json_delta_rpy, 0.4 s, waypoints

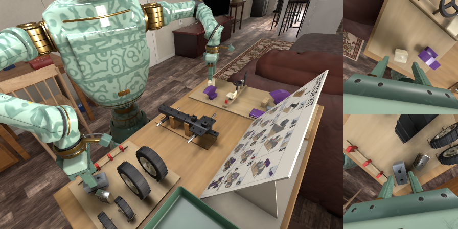R 529 -224 65, 0 0 -100, 99 -12 0, 40. L 273 447 86, 1 0 -100, 63 -78 0, 64. Base. Camera 917 -126 498, -71 34 -61, 50 86 -9

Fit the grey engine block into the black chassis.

{"right": {"position": {"x": -0.5, "y": -0.9, "z": -32.7}}, "left": {"position": {"x": 0.0, "y": -0.1, "z": 0.0}}, "base": {"forward": 0.0, "left": 0.1, "turn_left": 0.0}}
